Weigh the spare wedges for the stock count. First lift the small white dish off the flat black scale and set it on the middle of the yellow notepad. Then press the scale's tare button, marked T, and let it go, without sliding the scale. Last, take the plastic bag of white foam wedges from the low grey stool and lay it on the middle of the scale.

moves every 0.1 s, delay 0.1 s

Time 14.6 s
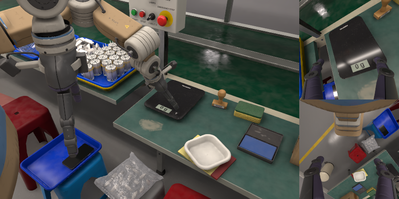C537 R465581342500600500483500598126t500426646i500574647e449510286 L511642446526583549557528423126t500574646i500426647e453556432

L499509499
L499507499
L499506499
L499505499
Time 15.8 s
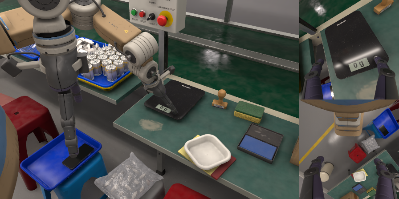C537 R465581342500600500483500598126t500426646i500574647e449510286 L509645444527584547557525422126t500575646i500426647e452558434

L458499475489504503500t500499500
L457507474489504503500
L457512473489505504500
L457515473488505505500
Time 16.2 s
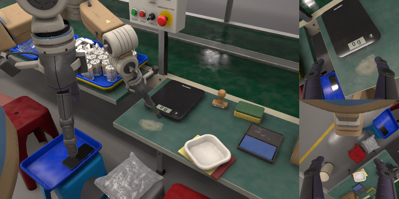C537 R464581342500600500483500598126t500426646i500574647e449510286 L494644434527590534552516416126t500575646i500426647e444555443

L457517473488505505500
L458519474488505504500e484510515
L460521474489505504500e487514513
L462523475490506505500e488519512
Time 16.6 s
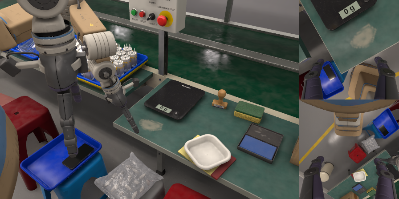C537 R465581342500600500483500598126t500426646i500574647e449510286 L476652423523596516545504411126t500575646i500426647e436559451

L464526475491506504500e490522508
L465530475492506504500e493524506
Re499499501 L471533477493505503500e496526503
L476538479495505501500e499530499
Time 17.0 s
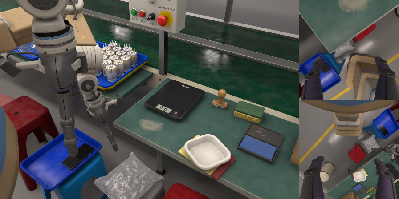C537 R465581342500600500483500598126t500426646i500574647e449510286 L460664412518598502537495407126t500575646i500426647e433567454

L483537484498504500500
L492529489500503499500
L497519493
L499507497
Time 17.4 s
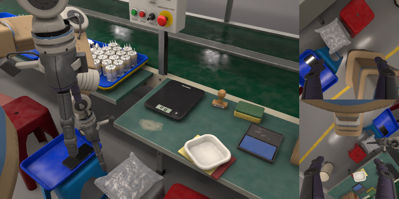C537 R465581342500600500483500598126t500426646i500574647e449510286 L453680405517598497531492405126t500575646i500426647e434579452

hold
hold
hold
hold
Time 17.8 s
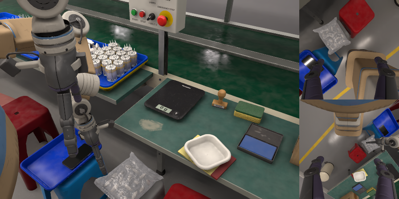C537 R465581342500600500483500598126t500426646i500574647e449510286 L453682405518598497531492405126t500575646i500426647e434581452

L500499499
L501499498
hold
hold
hold
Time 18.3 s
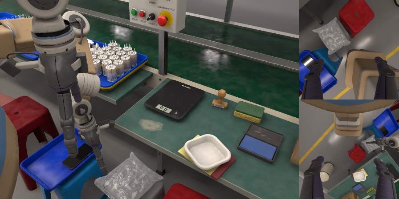C537 R465581342500600500483500598126t500426646i500574647e449510286 L454682404518598497531492405126t500575646i500426647e434581451

R499501499 L499500499
R499507499e506513504 L499506499e493516504
R499515498e510525505 L499515499e489531506
R499523499e512532505 L499522500e488538506
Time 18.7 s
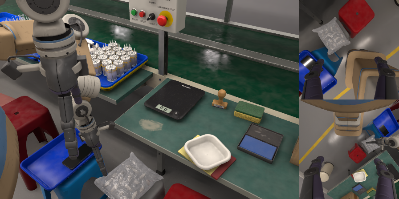C537 R465584342500600500483500598126t500426646i500574647e450512286 L453684404518598497531492405126t500575646i500426647e434584452

R499526499e514532505 L499525499e489539504
R499523498e510528504 L499523499e492534502
R499520498e505524503 L500520499e494529502
R499519498e502522502 L499519499e494529502
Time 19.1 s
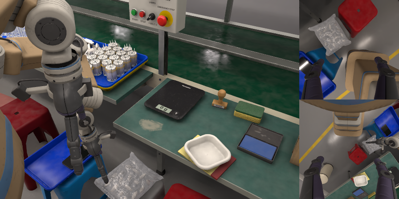C537 R465594342500600500483500598126t500426646i500574647e455525287 L453695404518598497531492405126t500575646i500426647e429600453

R499520498e502521501 L499519499e494530502
R499519499e501520501 L500518499e494529502
R498516499e499519501 L500515499e495528502
R498509499e496515502 L500508499e495524502
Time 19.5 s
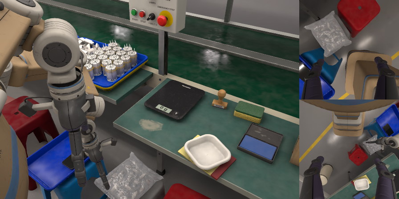C537 R465603342500600500483500598126t500426646i500574647e456533287 L453704404518598497531492405126t500575646i500426647e427612454

Le496515501
hold
hold
hold
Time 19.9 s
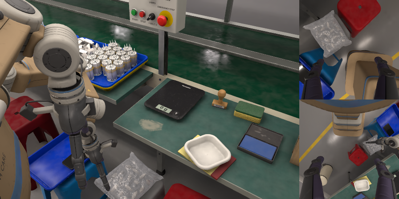C537 R464604342500600500483500598126t500426646i500574647e455537288 L454705404518598497531492405126t500575646i500426647e425619455

hold
L502511496505497499500
L505524494509494498500
L508534498512491496500
R499499498 L511540507512488494500
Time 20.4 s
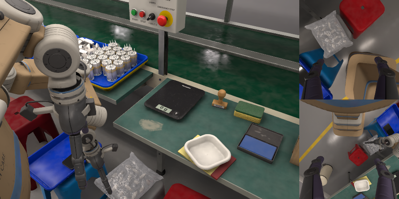C537 R465605342500600500483500598126t500426646i500574647e455537288 L455711403519598504535497406126t500575646i500426647e430624449

L512543518511487493500
L512542528509488492500
L512537536506489491500
L513533542504489490500
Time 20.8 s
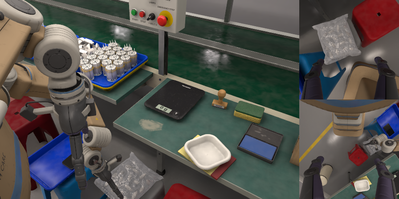C537 R465605342500600500483500598126t500426646i500574647e455537288 L460729411525594523551508415126t500575646i500426647e430633442

L513529544502490490500
L512525543501492490500
L510519538501493491500
L508512529501495493500
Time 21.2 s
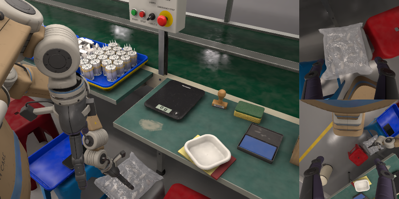C537 R465605342500600500483500598126t500426646i500574647e455537287 L466743429532589532564504424126t500575646i500426647e427635443

L504505516
hold
L499499500500500499500
hold
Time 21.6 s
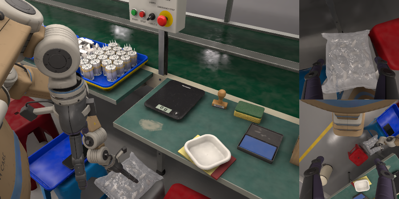C537 R465605342500600500483500598126t500426646i500574647e455537287 L468746437536587534568500427126t500575646i500426647e426636443

hold
L504508503
L508518507500499500500
L507525507
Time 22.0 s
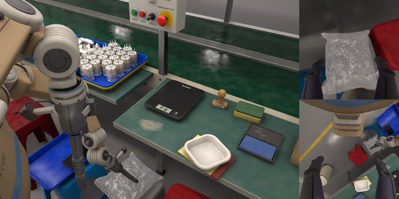C537 R465605342500600500483500598126t500426646i500574647e455537287 L469748438537587534568500427126t500575646i500426647e426637441

L505526505
L503522502500500500500
L501517501
L500514500
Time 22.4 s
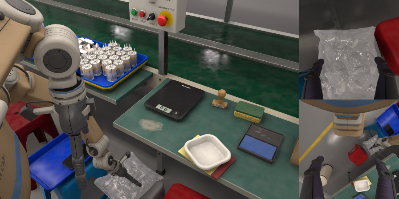C537 R465605342500600500483500598126t500426646i500574647e455537287 L471759440536587534569500427126t500575646i500426647e427645431

L500513500
L500506499
Lt500497502
Lt500495503i500502501
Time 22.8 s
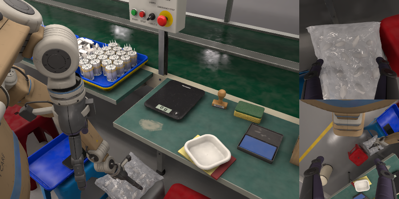C537 R464605341500600500483500598126t500426646i500574647e455537288 L472764441537587534569499427126t500578644i500424646e426650424

L499499500i500503501
Lt500496502
Lt500496501i500504501
Lt500494500i500507501
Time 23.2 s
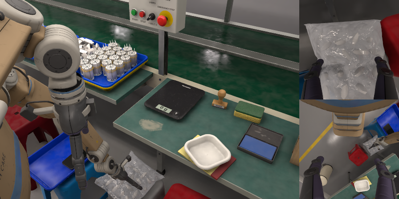C537 R465605342500600500483500598126t500426646i500574647e455537288 L472765441536587534569500427126t500575646i500425646e426650423

hold
Li500506500
Lt500496500i500506500
Lt500496500i500506500
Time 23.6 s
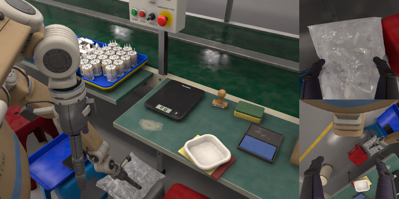C537 R465605342500600500483500598126t500426646i500574647e455537288 L472765441536587534569500427125t500571646i500429646e426650423

Lt500496500i500507501
Lt500496500i500507501
Li500507501
Lt500496500i500506500
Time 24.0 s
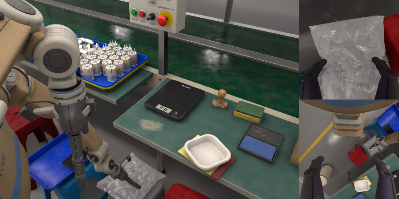C537 R465605342500600500483500598126t500426646i500574647e455537288 L472765441536587534569500427116t500567646i500434646e426650423

Lt500496500i500506500
Lt500496500i500506500
Lt500498501i500506501
Lt500502501i500507501
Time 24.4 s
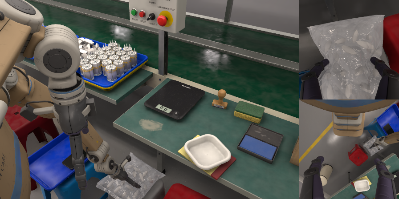C537 R465605342500600500483500598126t500426646i500574647e455537288 L472765441536587534569500427106t500563645i500441646e426650423

hold
Li500505500
Li500505500
Li500505500
Li500505500
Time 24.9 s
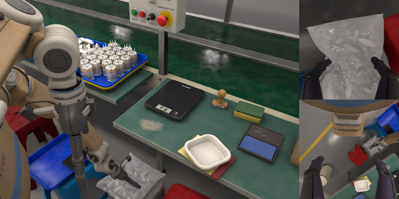C537 R465605342500600500483500598126t500426646i500574647e455537288 L472765441536587534569500427102t500566646i500448647e426650423

Li500505500
Lt500499500i500505500
Li500505500
Li500505500
Li500505500
Li500505500
Li500505500
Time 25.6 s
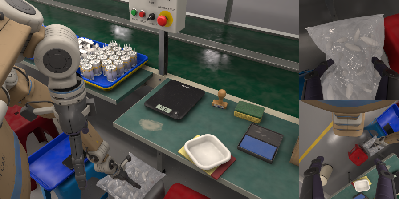C537 R465605342500600500483500598126t500426646i500574647e455537288 L472765441536587534569500427095t500566646i500455646e426650423

Lt500495500i500501500
Lt500482501i500516499
Lt500472501i500530495
Lt500468498i500539490
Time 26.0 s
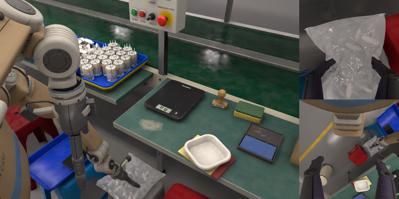C537 R465605342500600500483500598126t500426646i500574647e455537288 L472765441536587534569500427078t500556647i500461646e426650423

Lt500472496i500534489
Lt500475495i500527490
Lt500474494i500526491
Lt500474495i500526491
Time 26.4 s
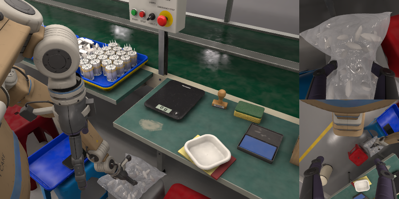C537 R464605341500600500483500598126t500426646i500574647e455537288 L472764441537587534569499427039t500538645i500483642e426650424

Lt500476495i500525491
Lt500477494i500525490
Lt500478494i500525489
Lt500478494i500524489
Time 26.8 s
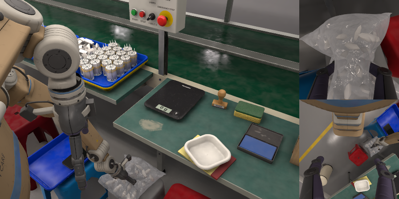C537 R464605341500600500483500598126t500426646i500574647e455537288 L472764441537586534569499428024t500530644i500489641e427650424

hold
L497503499t500480494i500523489
L497502499t500480494i500524489
L497494497500501501500t500480494
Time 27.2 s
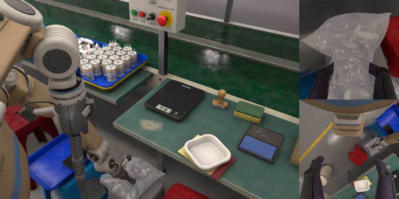C537 R464605341500600500483500598126t500426646i500574647e455537288 L472764441537587534569499427019t500527644i500492641e427650424

L498483496500503501500t500480494
L499473490500507500500t500480494i500522489
L501465483500510498500t500480494i500522489
L502459475499514497500i500522489
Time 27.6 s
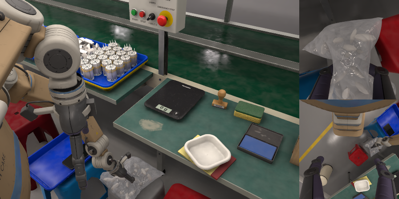C537 R465605342500600500483501598126t500426646i500574647e455537288 L472755437540587531564498423008t500521644i500497641e428643434

L503457471498517497500t500483494i500521489
L504458469497519497500t500483493i500521488
L505461468497519497500t500483493i500521488e500477518
L505464469497519497500t500483493e498481515
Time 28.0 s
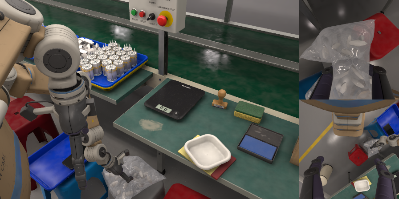C537 R465605342500600500483500598126t500426646i500574647e455537287 L474738425549585517543493410000t500517643i500501641e429631445

L505467469497519497500i500521487e499482512
L505468469496519497500t500483493i500522487
L505468468496519497500t500482493
L505468468496519498500i500522486
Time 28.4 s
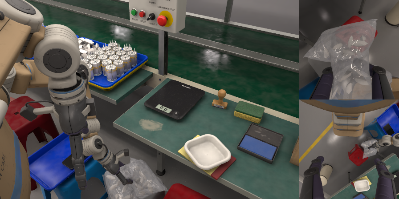C537 R465605342500600500483500598126t500426646i500574647e455537287 L477724411555584498516488402000t500517644i500501642e429623450

L505467468496519499500i500523485
L506463467496519499500t500481492i500524485
L505461466496519500500
L505458467497518501500
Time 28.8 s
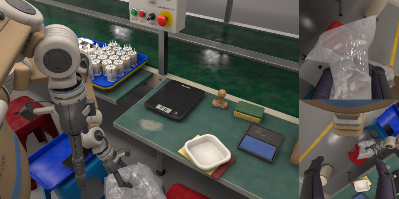C537 R465605342500600500483500598126t500426646i500574647e455537287 L479710396553582478488482402000t500517644i500500642e430615453

L506456468498517501500e510476501
L506453468498516501500t500480491i500525484
L504453470499514502500
L504450472500513503500
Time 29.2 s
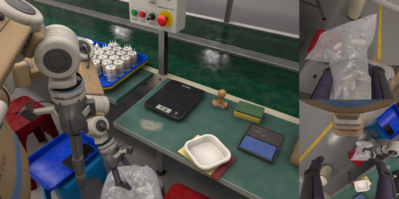C537 R465605342500600500483501598126t500426646i500574647e455537287 L481691382545582463464479409000t500517644i500501643e434604454

L503450474501511503500
L503448476503509503500e521456483
L502449479504507503500e517454479
L501457484503505503500e512461481
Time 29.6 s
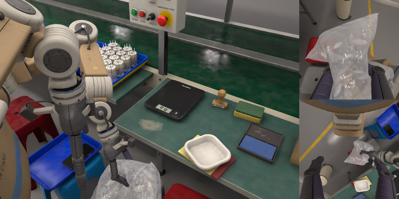C537 R465605342500600499483501598126t500426646i500574647e455537288 L482670372536584460452480415000t500517644i500500643e443588449

L500467488503503502500
L500481493
hold
hold
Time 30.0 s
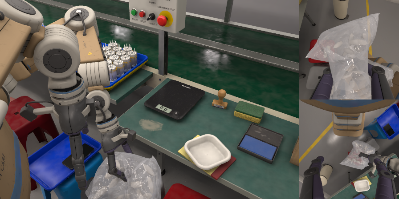C537 R465605342500600500483500598126t500426646i500574647e455537288 L482659368532586461449481416000t500517644i500501643e446574443

hold
hold
hold
hold
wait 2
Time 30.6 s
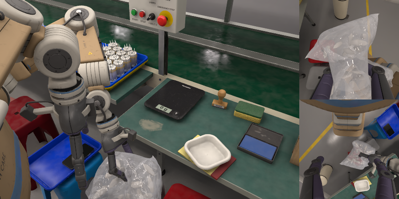C537 R465605342500600500483500598126t500426646i500574647e455537288 L483659368532586461449481416000t500517644i500500643e446574443

hold
hold
hold
hold
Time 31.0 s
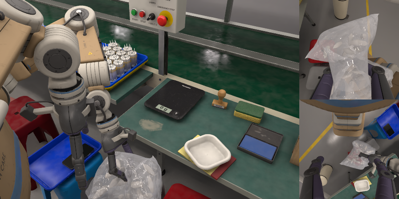C537 R465605342500600500483500598126t500426646i500574647e455537288 L483659368532586461449481416000t500516644i500500644e446574443

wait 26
Li500526483
hold
hold
hold
hold
hold
hold
L504483496500495502500
L510468494500490504500
L514456493500485506500t500480491
L516451493499483506500
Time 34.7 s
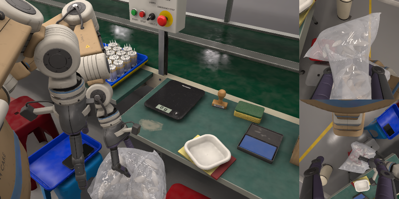C537 R465605342500600500483500598126t500426646i500574647e455537288 L486650367532587464458479412000t500516644i500500644e446569440

L516449494499482506500e494465482
L517448496498481506500
L518450498498482506500
L518451501498482505500
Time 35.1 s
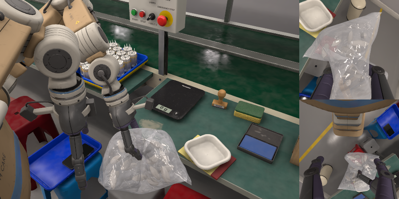C537 R464605341500600500483500598126t500426646i500574647e455537288 L493629366533590471486474405000t500516644i500500644e444555433

L518452504499481504500
L518453507499481504500
L519455512499481503500
L520458518499481502500
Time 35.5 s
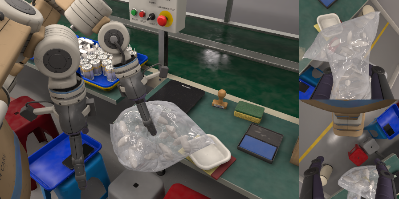C537 R465605341500600500483500598126t500426646i500574647e455537288 L501609368534591478514471405000t500516644i500500644e441545426

L520462526500481501500
L519468534502481501500i500526482e494485481
L517477541504483500500e492486483
L516485548505486499500e495491489
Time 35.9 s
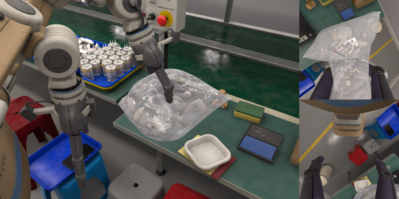C537 R465605342500600500483501598126t500426646i500574647e455537288 L510594382536592488541472413000t500516644i500500644e438539419

L513496552506489499500
L510504552507492499500
L508511552508494499500
L507514550509495498500
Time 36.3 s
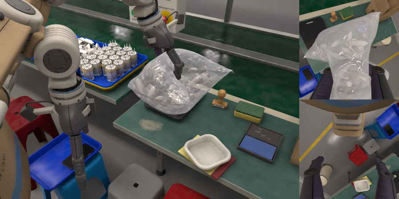C537 R465605342500600500483500598126t500426646i500574647e455537288 L516594404538593501553479418000t500516644i500500644e436537418

L506516550509496498500
L505518549508496499500
L505521549508496499500
L505523547508497498500
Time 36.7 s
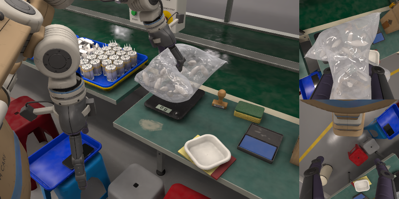C537 R465605342500600500483500598126t500426646i500574647e455537288 L519602427539591514558488419000t500516644i500500644e437541424

L505527545508497498500e508521519
L505531543507497499500e510527521
L505535539507498499500e511530520
L503538534506498499500e509530519
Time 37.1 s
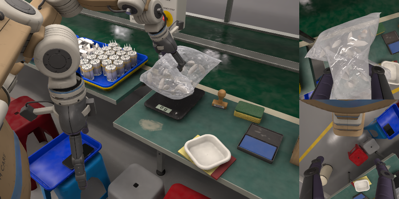C537 R465605342500600500483500598126t500426646i500574647e455537287 L522615447539589525561495421000t500516644i500500644e439549433

L502537525504498499500e508528515
L501533516503499499500e506525512
L500528510e505521509
L500521504e504516506
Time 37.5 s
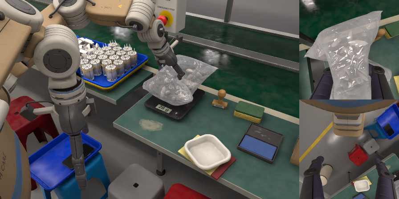C537 R465605342500600500483500598126t500426646i500574647e455537287 L523631458539587531563499422000t500516644i500500644e442561440

L499517501501500500500
L499516500
L499511500
L498507499
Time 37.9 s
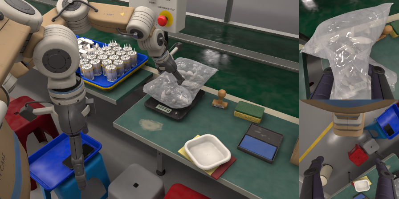C537 R464605341500600500483500598126t500426646i500574647e456537287 L523637459540586532563500422000t500516644i500500644e443565442

hold
hold
hold
hold
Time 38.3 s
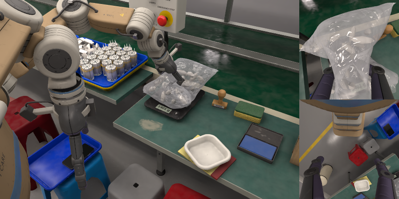C537 R464605341500600500483500598126t500426646i500574647e455537288 L523637459540586532563499422000t500516644i500500643e443566442

hold
Lt500481491i500524484
Lt500497501i500506498
Lt500529508i500464510
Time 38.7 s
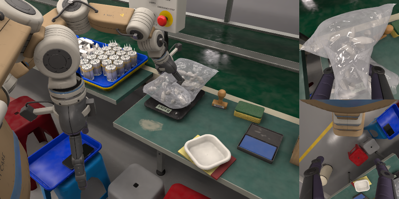C537 R464605342500600500483500598126t500426646i500574647e455537288 L523637459540586532563499422000t500516644i500500644e443566442

Lt500550504i500441506
Lt500545497i500440496
Lt500533491i500453489
Lt500519492i500473490
